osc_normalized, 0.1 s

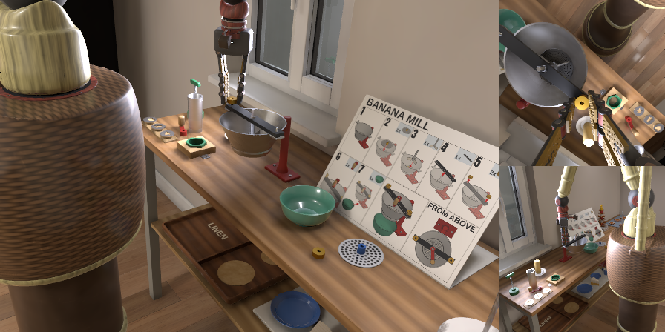R 520 9 225, 1 0 -100, -57 82 -1, 26. Base. Camera -289 -886 665, 62 62 -48, 73 -69 5

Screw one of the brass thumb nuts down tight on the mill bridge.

[0.000, -0.003, -0.002, 0.000, 0.001, -0.333, 1.00, 0.000, 0.000, 0.000]
